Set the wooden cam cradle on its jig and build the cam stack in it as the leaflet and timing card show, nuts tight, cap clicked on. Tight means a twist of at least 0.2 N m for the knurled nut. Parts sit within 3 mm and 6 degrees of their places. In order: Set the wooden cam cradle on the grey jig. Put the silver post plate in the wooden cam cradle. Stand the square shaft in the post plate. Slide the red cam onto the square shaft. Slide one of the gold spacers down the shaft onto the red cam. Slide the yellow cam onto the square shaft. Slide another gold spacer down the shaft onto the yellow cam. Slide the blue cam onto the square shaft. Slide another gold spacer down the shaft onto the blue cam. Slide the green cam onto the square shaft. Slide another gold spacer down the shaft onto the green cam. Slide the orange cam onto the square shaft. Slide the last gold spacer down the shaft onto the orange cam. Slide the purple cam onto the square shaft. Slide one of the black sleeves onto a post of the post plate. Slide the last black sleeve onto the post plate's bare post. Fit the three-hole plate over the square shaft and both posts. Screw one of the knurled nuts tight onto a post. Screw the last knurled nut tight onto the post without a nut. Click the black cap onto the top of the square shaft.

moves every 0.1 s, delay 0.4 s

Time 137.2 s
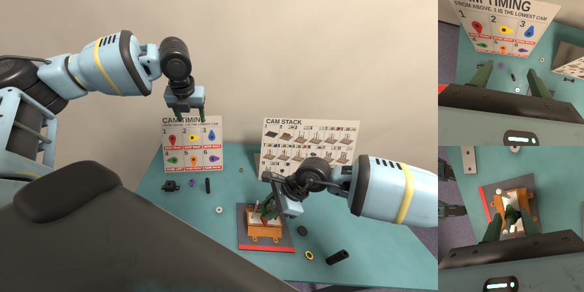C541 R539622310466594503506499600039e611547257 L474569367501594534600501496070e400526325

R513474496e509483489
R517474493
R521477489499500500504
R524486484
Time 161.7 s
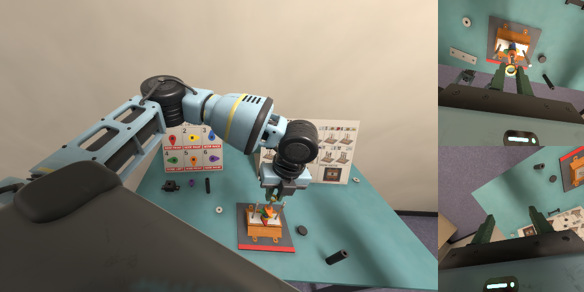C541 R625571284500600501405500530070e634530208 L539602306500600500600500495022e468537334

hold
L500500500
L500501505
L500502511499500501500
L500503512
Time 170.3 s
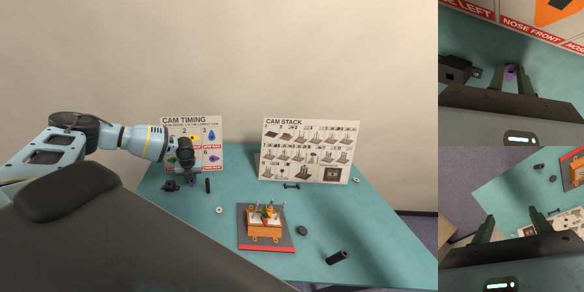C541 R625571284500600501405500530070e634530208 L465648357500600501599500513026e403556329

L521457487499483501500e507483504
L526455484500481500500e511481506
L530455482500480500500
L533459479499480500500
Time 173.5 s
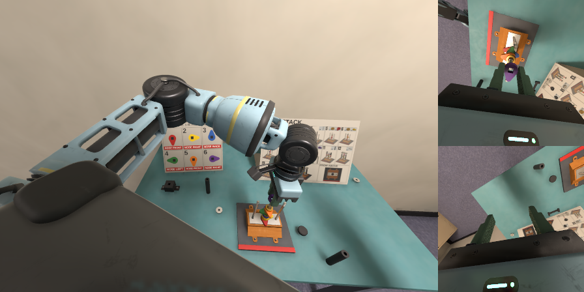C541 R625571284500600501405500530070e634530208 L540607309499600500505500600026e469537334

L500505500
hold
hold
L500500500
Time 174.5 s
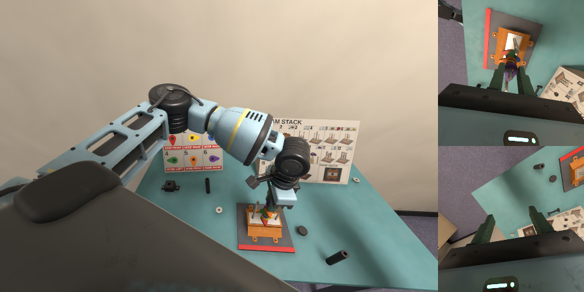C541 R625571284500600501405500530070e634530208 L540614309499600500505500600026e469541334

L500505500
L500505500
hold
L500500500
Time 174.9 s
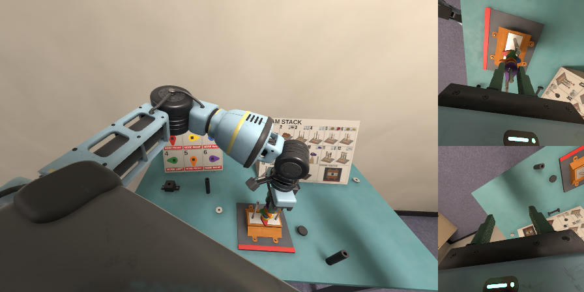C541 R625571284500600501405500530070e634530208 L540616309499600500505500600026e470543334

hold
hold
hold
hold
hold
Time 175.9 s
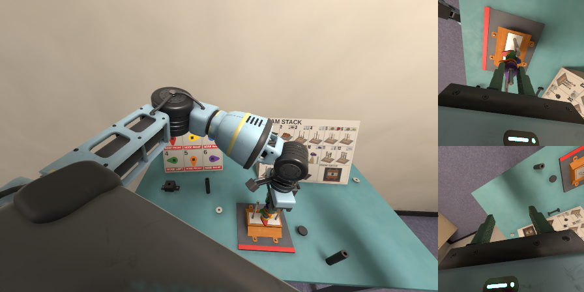C541 R625571284500600501405500530070e634530208 L540617309499600500505500600034e470543334

L500467500
L499462500
L500462500
L500470500e497482498
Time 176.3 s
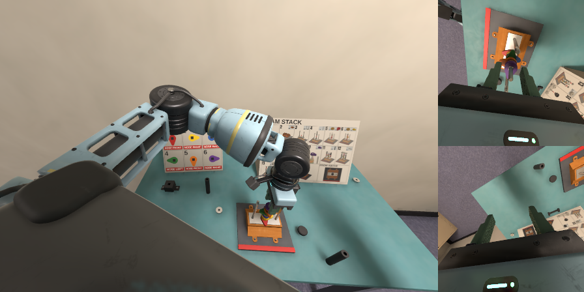C541 R625571284500600501405500530070e634530208 L540612309499600500505500600039e469541334

L500482500
L500492500500500500500
hold
hold
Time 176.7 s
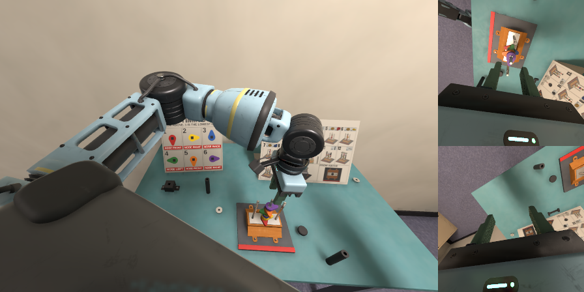C541 R625571284500600501405500530070e634530208 L540596309499600500505500600039e468532334

hold
B500499501
B500497504
B500494508
B500491512
B500487516
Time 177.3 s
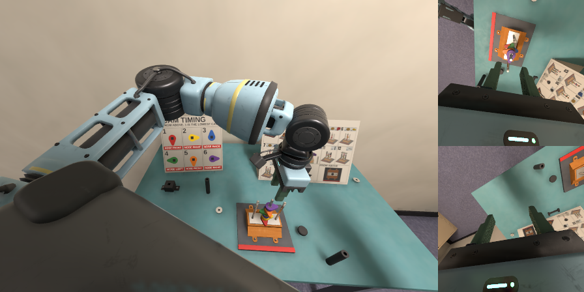C541 R625571284500600501405500530070e634530208 L540594309499600500505500600039e467531333

B501484520
B501481523
B501478526
B501476530
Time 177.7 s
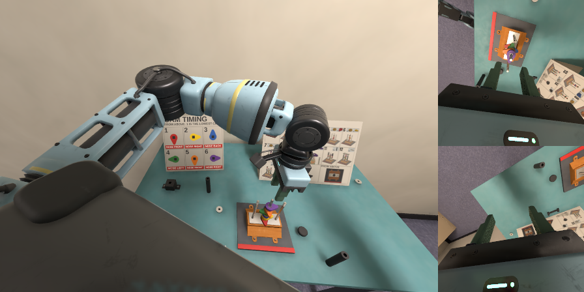C541 R625571284501600501405500530070e635530208 L540594309499600500505500600039e468531333

B501474534
B501471537
B501469539
B501467540
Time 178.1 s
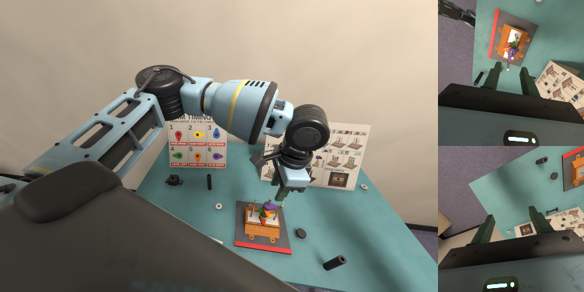C541 R625571284501600501405500530070e635530209 L540594309499600500505500600039e467531332

B502465543
B502465545
B502464546
B502463547
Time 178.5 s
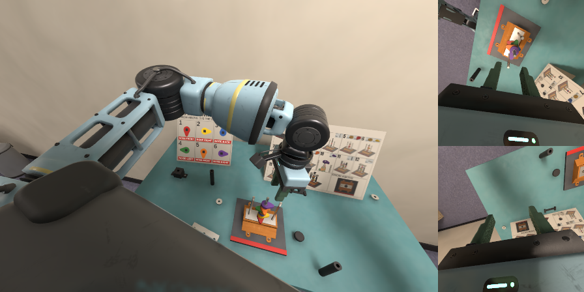C541 R625571284501600501405500530070e636530209 L540594309499600500505500600039e468531332

B502462548
B502461548
B502461549
B502462549
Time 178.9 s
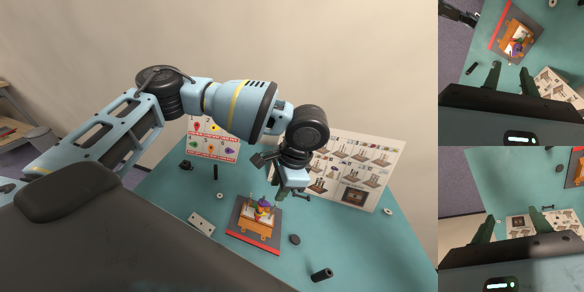C541 R625571284501600501405500530070e636530210 L540594309499600500505500600039e467531332

B502462547
B502463546
B502464545
B502466544
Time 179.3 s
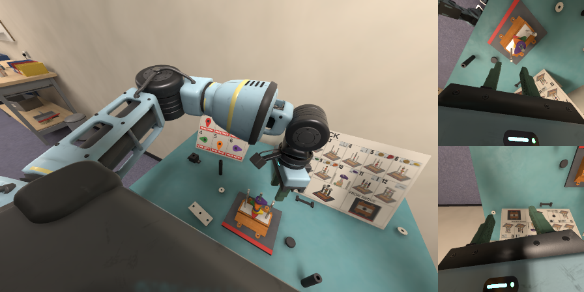C541 R625571284500600501405500530070e636530210 L540594309499600500505500600039e467531332

B501467541
B501469538
B501472536
B501474534
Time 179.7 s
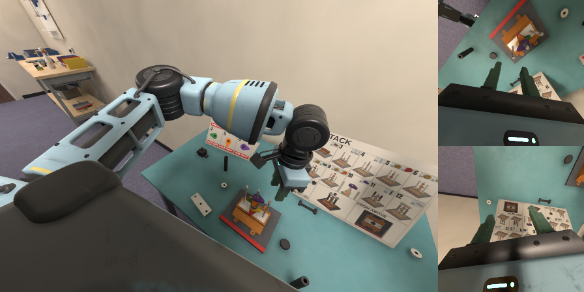C541 R625571284500600501405500530070e636530210 L540594309499600500505500600039e467531332

B501476530
B501478527
B501481523
B500485519
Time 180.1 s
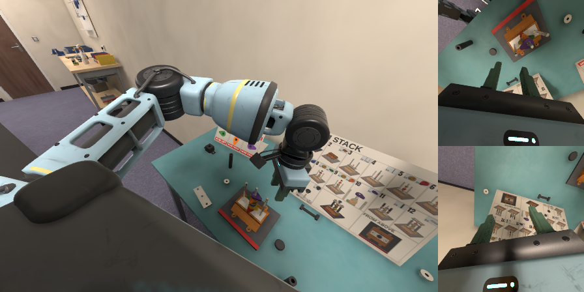C541 R625571284500600501405500530070e635530209 L540594309499600500505500600039e467531333

B500488516
B500491512
B500494508
hold
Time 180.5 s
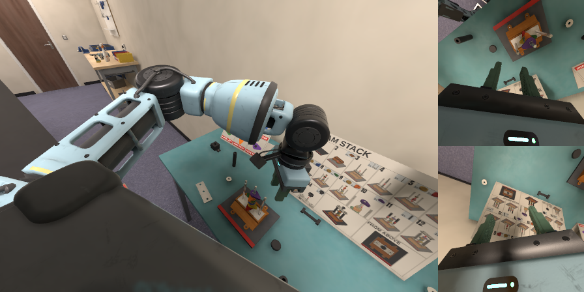C541 R624571284500600501405500530070e634530209 L540594309499600500505500600039e467531333

hold
hold
hold
hold
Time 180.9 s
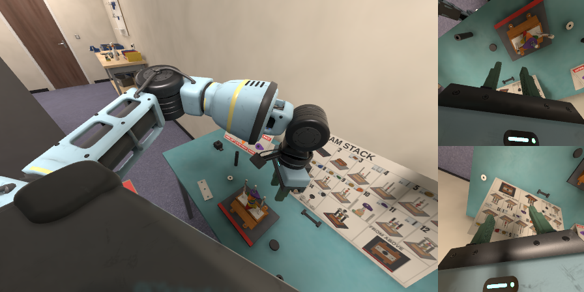C541 R625571284500600501405500530070e634530208 L540594309499600500505500600039e467531334

L500499494500503500504
L499500485500507500500
L498503472500513500500
L498509461500519500504
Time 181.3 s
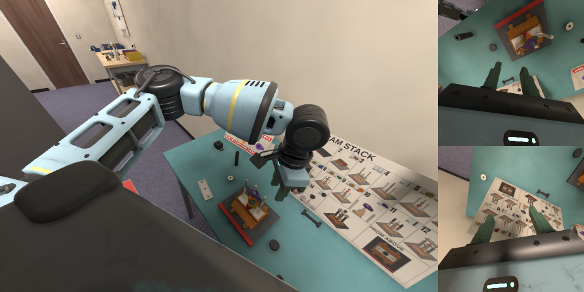C541 R625571284501600501405500530070e634530208 L540594309499600500505500600039e468531333

L498518452500524500500
L498528448500527500504e526511491
L498536449500529500500
L497540453500529500503
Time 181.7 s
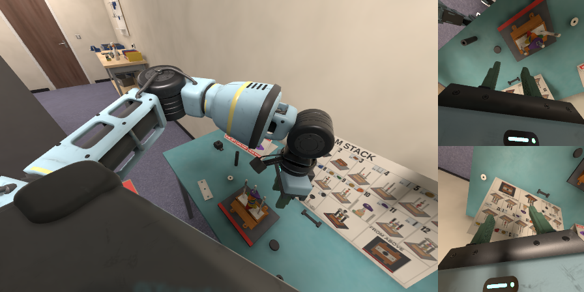C541 R625571284501600501405500530070e634530208 L539595300499600500520500598047e471532332

L498539462500526499500
L499535472499521499500
L499526481499515500500
L499516490500509500500
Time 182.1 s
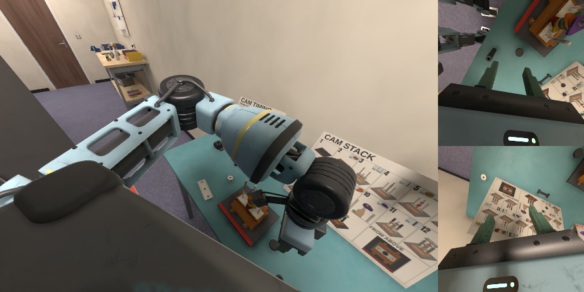C541 R625571284500600501405500530070e634530208 L538608278499600501558500581054e484539327

L500507496
L500502499500501500504
hold
L500500500500500500497
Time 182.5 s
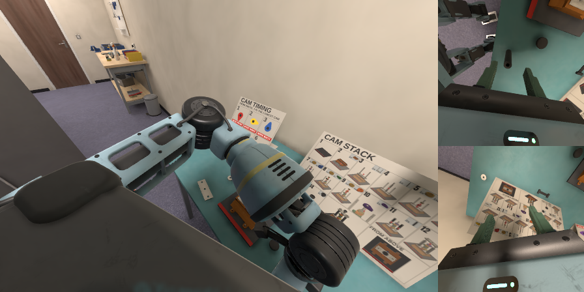C541 R625571284501600501405500530070e634530208 L537622266500600500579500561054e490547324

hold
hold
L499507500500499500487
L499515500500499500477
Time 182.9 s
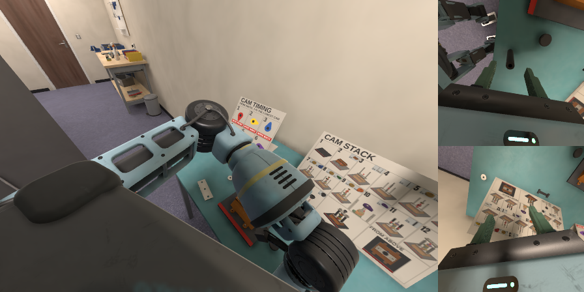C541 R625571284501600501405500530070e634530208 L537623266500600500580500560057e491547323

L499521500
L499523500e502510498
L500518500
L500512500
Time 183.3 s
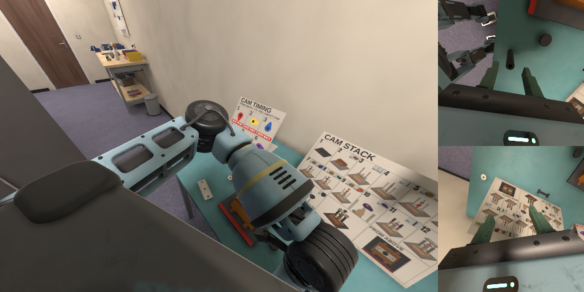C541 R625571284500600501405500530070e634530208 L537625266500600500580500560035e491549323

L500506500
hold
L500500500
L500500500500500500483
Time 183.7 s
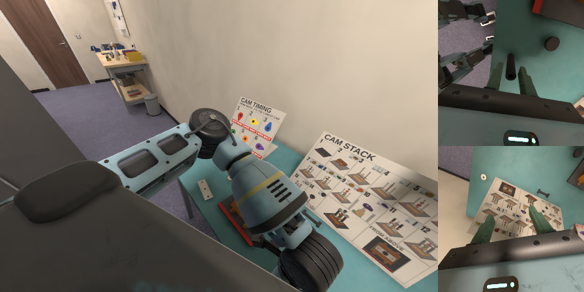C541 R625571284501600501405500530070e634530208 L537634266500600500580500560032e492553323

hold
hold
hold
hold
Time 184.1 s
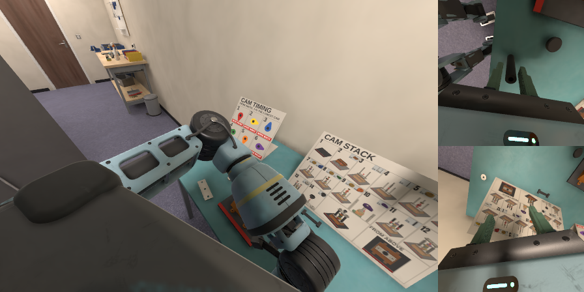C541 R625571284500600501405500530070e634530208 L537635266500600500580500560030e492554322

L500500500500500500495
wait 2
L500495500
L500488501
L500480505
L500473510
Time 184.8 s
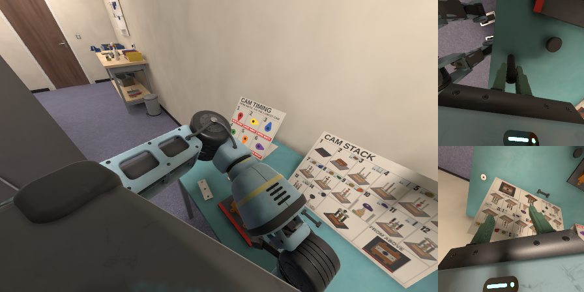C541 R625571284500600501405500530070e634530208 L537635266500600500580500560018e492554322

L501466516
L501462523
L501458530
L502457536e476473511
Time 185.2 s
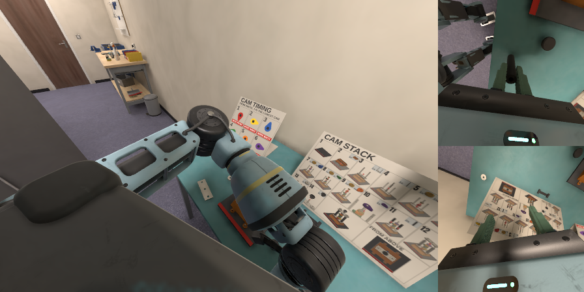C541 R625571284500600501405500530070e634530208 L537626268500600500580500560018e489548324

L503458540
L503461543
L503466546
L503472548
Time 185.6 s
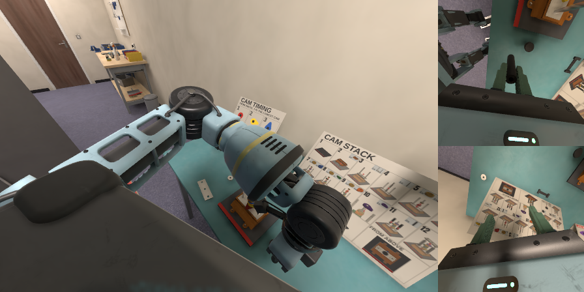C541 R625571284500600501405500530070e634530208 L538608281500600500580500560018e480538329

L503482544
L503490538e490495502
L502496526
L501499516501500500500
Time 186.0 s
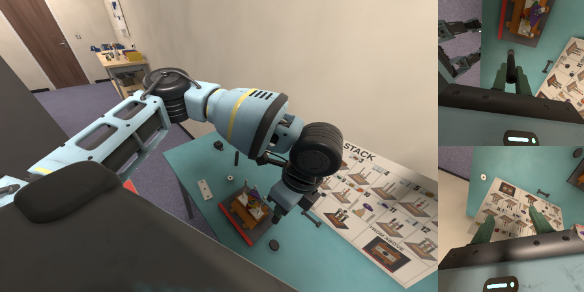C541 R625571284500600501405500530070e634530208 L539593301500600500580500560018e469531333

L500501508
hold
hold
hold
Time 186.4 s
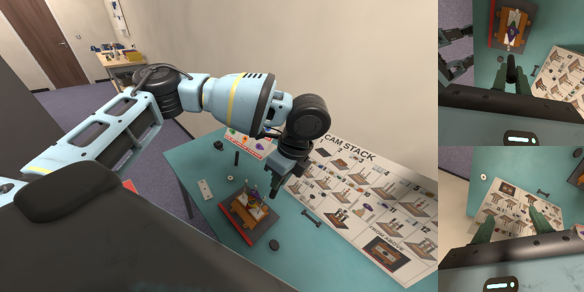C541 R625571284500600501405500530070e634530208 L540591313500600500580500560018e466531334

L496501499
L491503498
L490504498
L492505499500500501500
L495506500
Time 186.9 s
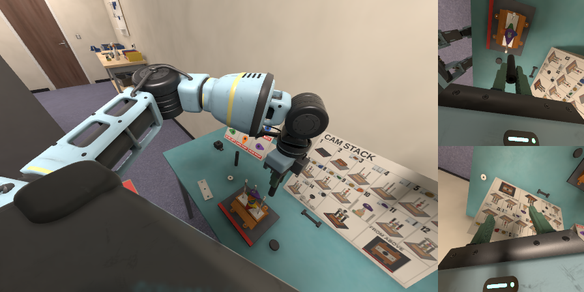C541 R625571284500600501405500530070e634530208 L540591314500600501580500560018e465531334

L498507500
L500506500
L500505500
hold
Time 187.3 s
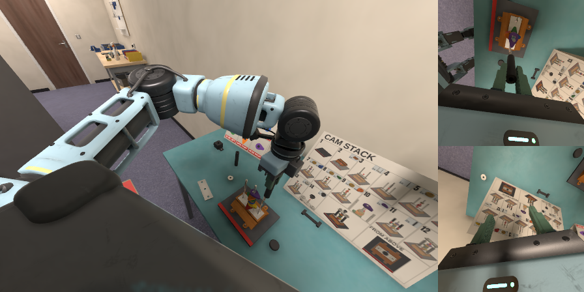C541 R625571284500600501405500530070e634530208 L536592313499600501580500560018e463532335

hold
hold
L500504500
L500509500
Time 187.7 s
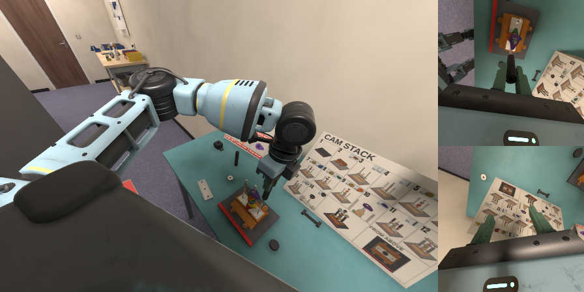C541 R625571284500600501405500530070e634530208 L536595313499600501580501560018e463533335

L500516500
L501522500
L501528500
L501529500e502513501
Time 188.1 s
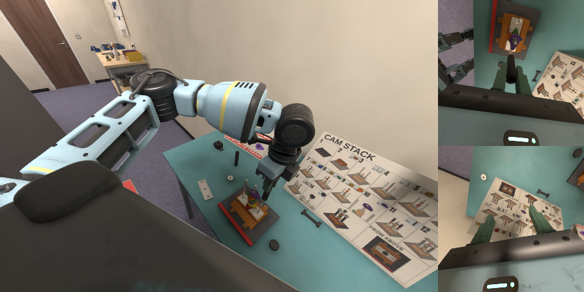C541 R625571284500600501405500530070e634530208 L536597313499600501580501560018e463534335

L500530500e502513501
L500529500e502515501
L500528500e502516500
L501525500e502513499
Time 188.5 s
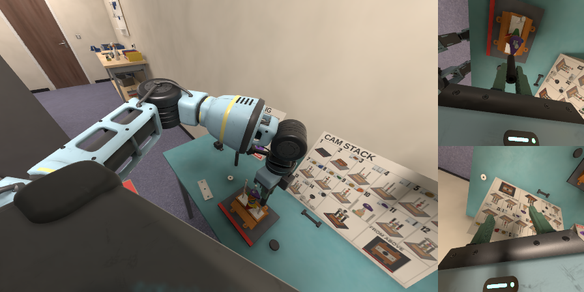C541 R625571284500600501405500530070e634530208 L536608313499600501580501560018e464540336

L501518500
L501512500
L500505500
hold
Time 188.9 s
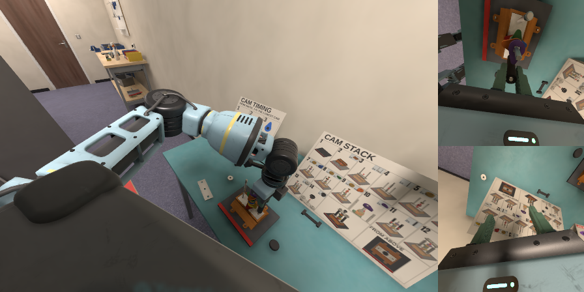C541 R625571284501600501405500530070e634530208 L536620313499600501580501560018e465546336

hold
L501501500500500500514
L501500500499500500513
L500494500
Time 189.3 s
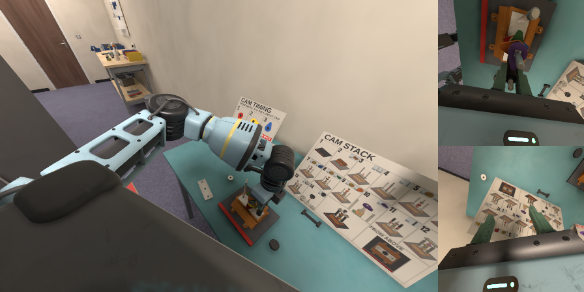C541 R625571284501600501405500530070e634530208 L536623313499600501580500560018e466548336

L500486500500499499500
L500476500501498499500
L499468502500496500500
L498466509500491500500
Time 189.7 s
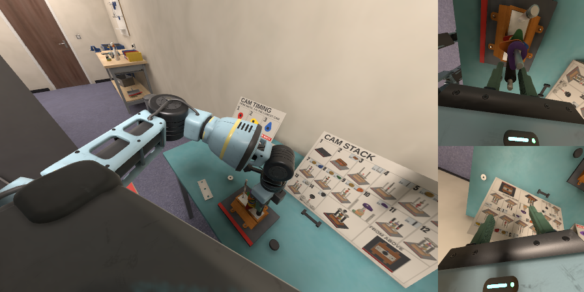C541 R625571284500600501405500530070e634530208 L536623313499600500580501560031e465548336

L496469519500484500506e489481502
L493474534500477500500e485484503
L490478548499472500504e481489503
L488485556499470500500
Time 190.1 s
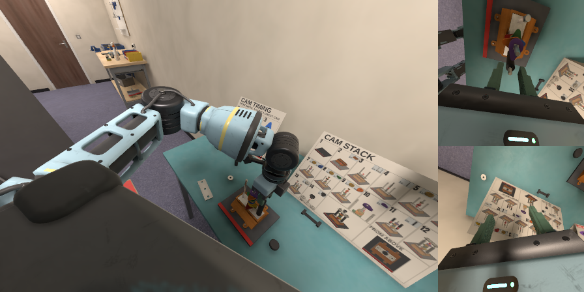C541 R625571284500600501405500530070e634530208 L536610315500600500575500566031e463542337

L488491561500469500503
L488499560500470500500
L488504560500470500504
L488510560500469500500e503506500
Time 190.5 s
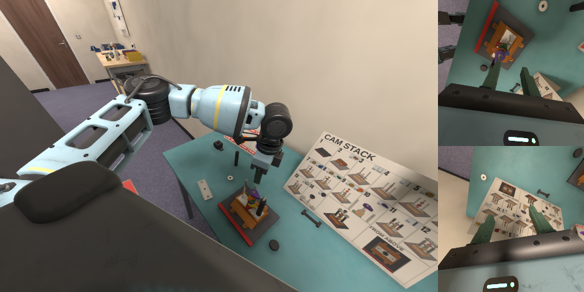C541 R625571284501600501405500530070e634530208 L532600334500600500543500590041e455536337

L489516559500468500504
L490524555501469500500
L491533549501470500500
L494536537501473500500
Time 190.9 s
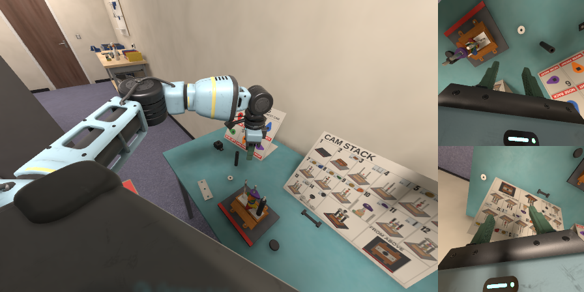C541 R625571284501600501405500530070e634530208 L526602361500600499497501600048e453539338

L497535523501478500503
L499528511501485500500
L500518504501492500500
L501509500500496500500
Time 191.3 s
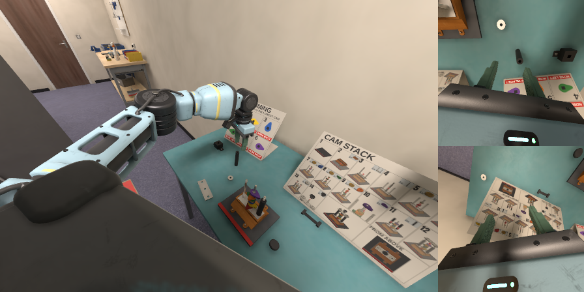C541 R625571284501600501405500530070e634530208 L522614382500600499453501588052e461548337

L501503499500499500500
hold
L500500500
L500502500500500500487
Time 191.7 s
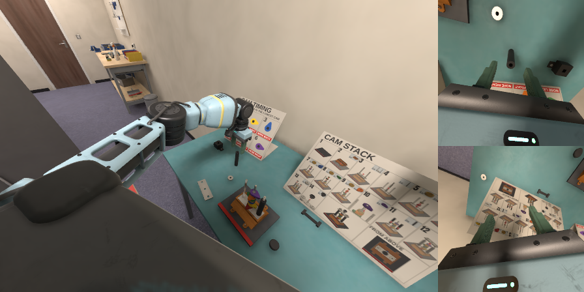C541 R625571284501600501405500530070e634530208 L522623385500600500440500580055e464554336

L500508500
L500515500500500500487
L499521501
L500523501e505510498
